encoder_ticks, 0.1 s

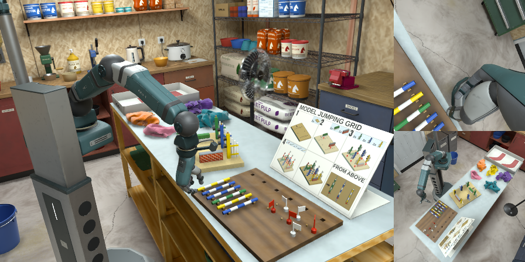R joints 96 54 65 67 96, 31 -618 117, 60 -3 -80, -78 22 -59, 9, tips 15 29 125, 15 64 125, 6 44 75. Torso joints 703. Base. Camera -702 -1179 684, 74 55 -37, 57 -82 -7
3136,2665,2791,2806,3136,9,15,29,125,15,64,125,6,44,75,703,0,0,2048

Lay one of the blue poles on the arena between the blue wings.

3118,2689,2772,2703,2954,10,15,29,125,15,65,125,6,44,74,703,0,0,2048
